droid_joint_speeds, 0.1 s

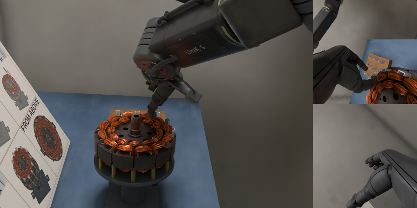R joints 4 0 -7 103 44 -14 50, 587 -83 390, 58 81 12, 81 -59 5, 81, tips 13 -10 103, 18 89 104, 3 90 105, -11 90 102, -24 88 86. L joints 61 60 -102 106 115 -30 -105, 392 154 182, 32 -21 -93, 40 92 -7, 13, tips 13 -22 104, 13 -58 105, 6 -37 61, -8 -33 53, -18 -32 49. Torso joints 916. Base. Camera 363 899 572, 3 -89 -46, -100 -7 6

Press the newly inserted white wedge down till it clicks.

[0.00, 0.00, 0.00, 0.00, 0.00, 0.00, 0.00, 0.00, 0.000, 0.000, 0.000, 0.000, 0.000, 0.000, 0.000, 0.000, 0.000, 0.000, 0.000, 0.000, 0.000, 0.000, 0.000, 0.02, -0.05, -0.05, 0.01, -0.06, 0.05, 0.09, 0.86, 0.000, 0.000, 0.000, 0.000, 0.000, 0.000, 0.000, 0.000, 0.000, 0.000, 0.000, 0.000, 0.000, 0.000, 0.000, 0.000, 0.000, 0.000, 0.00]
